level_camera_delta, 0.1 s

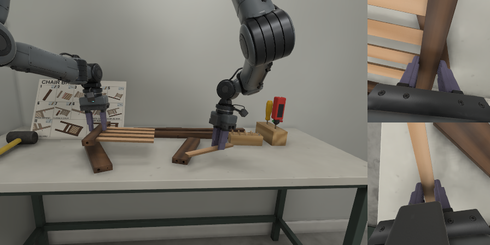R 140 281 769, -11 99 -7, -54 0 84, 25. L -330 243 821, 7 100 0, -99 7 -10, 39. Base. Camera 349, 1 25 97, 100 -4 0

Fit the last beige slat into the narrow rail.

R473467518500503497475 L500499500500500499461 B500500500
